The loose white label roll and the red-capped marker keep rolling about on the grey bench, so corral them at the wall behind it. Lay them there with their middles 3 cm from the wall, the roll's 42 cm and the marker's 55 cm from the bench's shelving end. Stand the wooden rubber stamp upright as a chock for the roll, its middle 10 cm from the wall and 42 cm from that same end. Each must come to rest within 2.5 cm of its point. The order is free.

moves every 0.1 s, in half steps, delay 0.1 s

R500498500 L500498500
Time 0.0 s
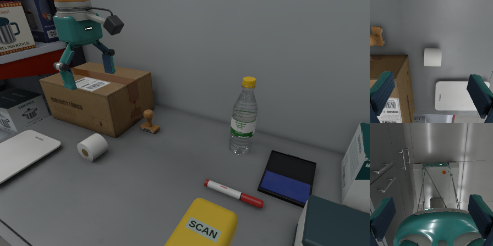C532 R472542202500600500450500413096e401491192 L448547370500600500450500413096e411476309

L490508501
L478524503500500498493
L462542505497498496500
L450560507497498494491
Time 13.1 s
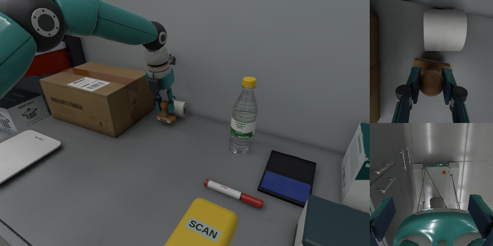C532 R472542202500600500450500413096e401491192 L483589416507598517593500463029e439514349

L502512500500500500519
L500506500
hold
hold
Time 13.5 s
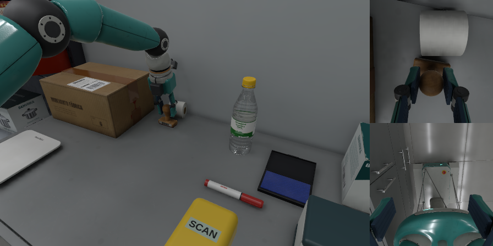C532 R472542202500600500450500413096e401491192 L484592416507598517593500463036e440516350

hold
hold
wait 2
L497472496
L497446490
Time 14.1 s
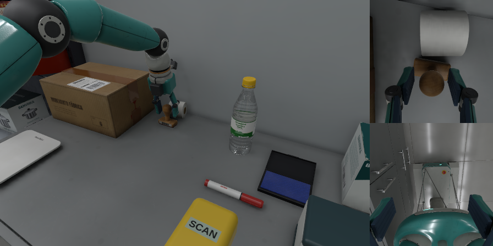C532 R472542202500600500450500413096e401491192 L484592416507598517593500463048e440516350

L499436478502512500500
L502446467501526504500
L508458454501534506500
L512472444499538506500
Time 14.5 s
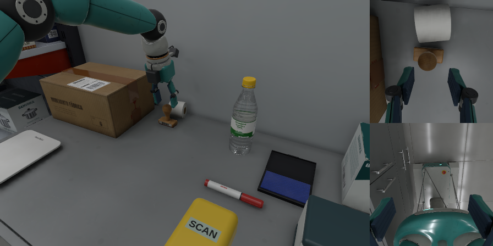C532 R472542202500600500450500413096e401491192 L484580411507598517587502451048e438509345

L516482437499540504500
L517488437501540506497
L519492437501538506500
L519494437499538506500
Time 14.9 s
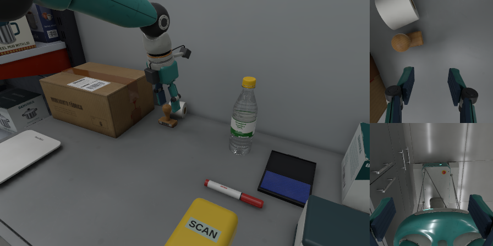C532 R472542202500600500450500413096e401491192 L488577397508598516569506428048e436500338

L519496437499538506500
L519498437501538504500
L521500436501538504500
L522500438499540506500
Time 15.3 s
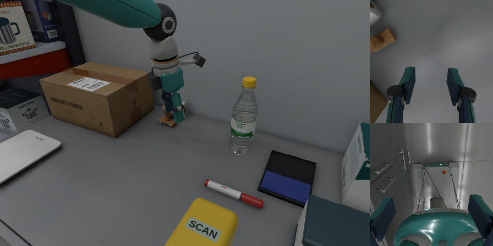C532 R472542202500600500450500413096e401491192 L492577384508599514546508411045e436495332

L526502440499540506500
L528506442499538506497
L528506442501538504500
L528504442501538504500
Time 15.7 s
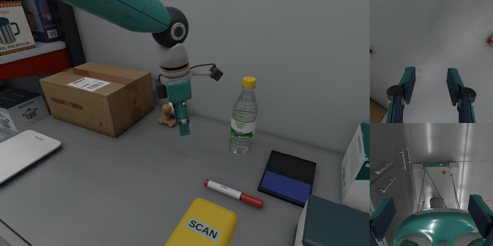C532 R472542202500600500450500413096e401491192 L498578370507599511518510402042e437493328

L530502441499538506500
L532504443499538506500
L534506443501538504500
L534504443501538504500
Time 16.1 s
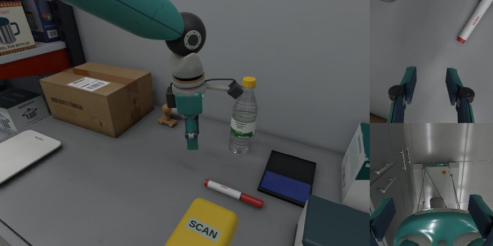C532 R472542202500600500450500413096e401491192 L505579358506599509488510401042e440493325

L533504445501540506500
L535508447499538506500
L536510453499536504500
L531512459501532504500
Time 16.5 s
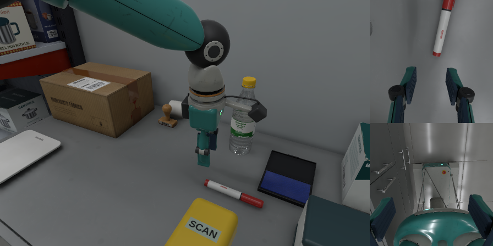C532 R472542202500600500450500413096e401491192 L512581346505600508460509409042e445495322

L517506477500518502500
L505500491
hold
hold
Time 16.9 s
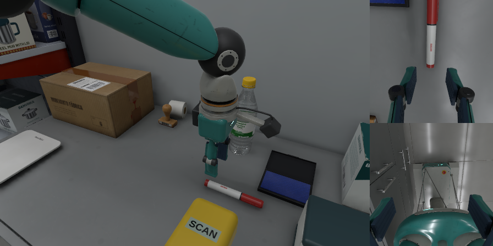C532 R472542202500600500450500413096e401491192 L516582341504600508450509414042e449497321

L510512497500500500496
L521530493500500500488
L533546487
L537554487
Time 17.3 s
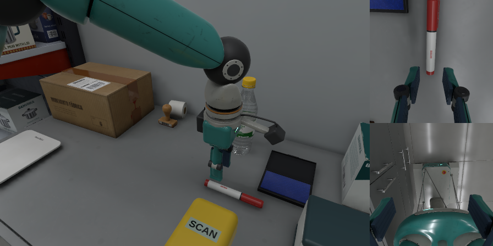C532 R472542202500600500450500413096e401491192 L519587340504600508450509414030e451499321

L531554490
L520548495
L510536499
L502524502
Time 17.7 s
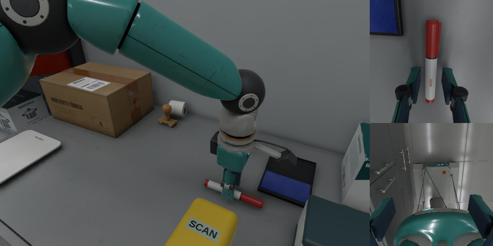C532 R472542202500600500450500413096e401491192 L525598338504600508450509414030e459507321

L500510502
L498502502
hold
L498498500500500500479
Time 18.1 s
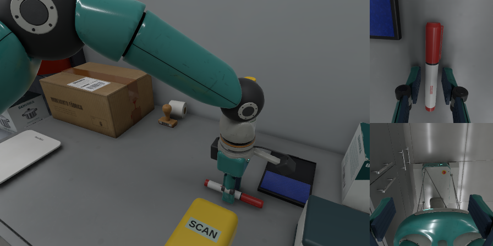C532 R472542202500600500450500413096e401491192 L525601339504600508450509414030e460509321

hold
hold
hold
hold
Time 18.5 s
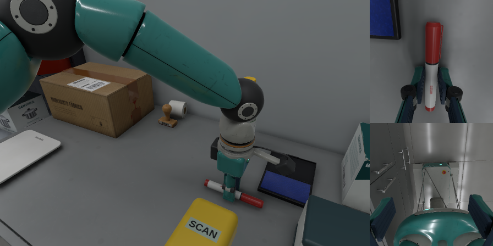C532 R472542202500600500450500413096e401491192 L525601339504600508450509414016e460509321

hold
L500494500
L500482502500500500493
L499468504
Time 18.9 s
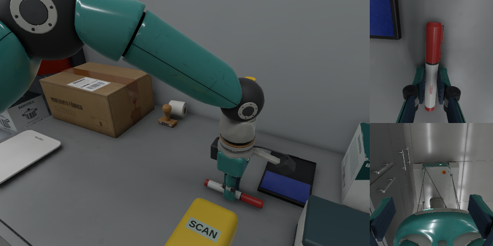C532 R472542202500600500450500413096e401491192 L525600338504600508450509414015e460509321

L498456512
L497454519
L498470514
L499488506
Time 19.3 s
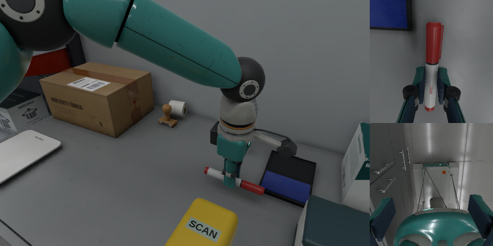C532 R472542202500600500450500413096e401491192 L525592341504600508450509414015e458507321

hold
hold
L484486518500500498500
L465474539501498494500
L450466563503496492500
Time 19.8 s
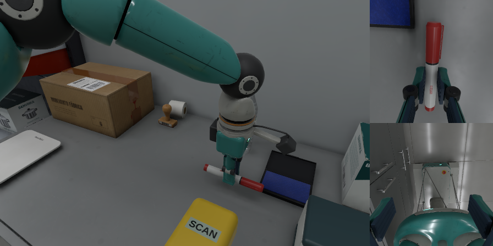C532 R472542202500600500450500413096e401491192 L524591343504600508450509414015e456505322

L445466580503494492500
L446470594505490491500
L451474600505488489500
L456478603505490491500
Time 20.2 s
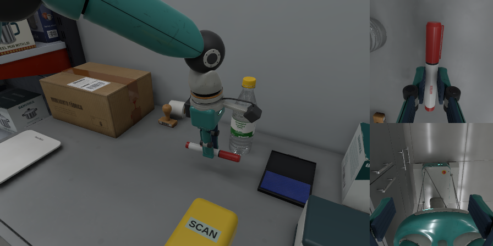C532 R472542202500600500450500413096e401491192 L513585359511599510455514412015e446498327

L462482606507490491500
L475490609509490493500
L489498611509492493500
L514512603510496497500
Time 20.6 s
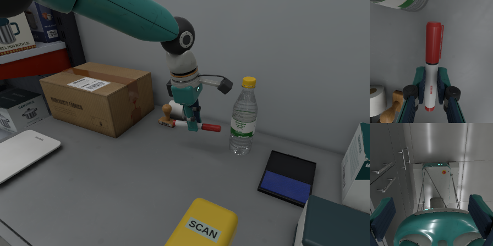C532 R472542202500600500450500413096e401491192 L505581382517597516463521409015e441499333

L539524593512500498500
L559538579514504500500
L564546566516508502500
L546552554514512502500
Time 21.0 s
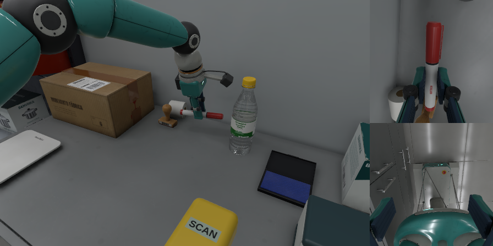C532 R472542202500600500450500413096e401491192 L512586402518596523464528411015e449515342

L525550547513514504500
L511542535510512503500
L507532519508508503500
L503520510504504501500
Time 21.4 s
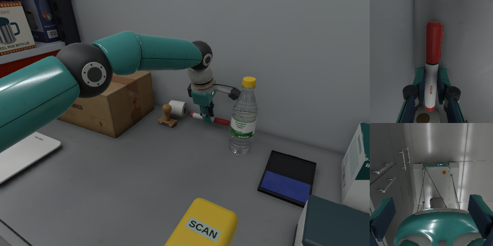C532 R472542202500600500450500413096e401491192 L518597412518594530455534417015e456534346

L503514504502502500510
L503506504500500500506
hold
hold
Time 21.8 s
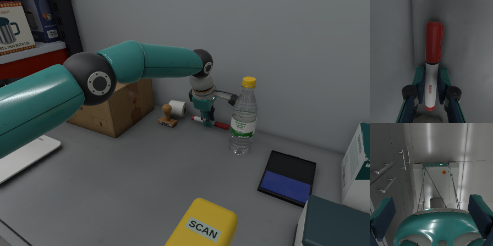C532 R472542202500600500450500413096e401491192 L519601414518593531454536419020e457538347

hold
hold
hold
hold
